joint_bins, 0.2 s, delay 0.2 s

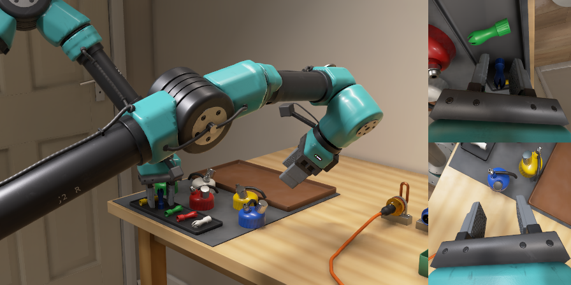R joints -7 65 35 20 98 -128, 769 -108 986, -34 60 -73, 71 67 22, 50. L joints -13 41 112 -34 36 115, 598 157 879, 1 0 -100, -96 29 -1, 34. Camera -9 -993 1366, 53 81 -26, 83 -55 -1

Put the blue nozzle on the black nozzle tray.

128 128 128 128 128 128 136 125 121 125 136 137 122 93
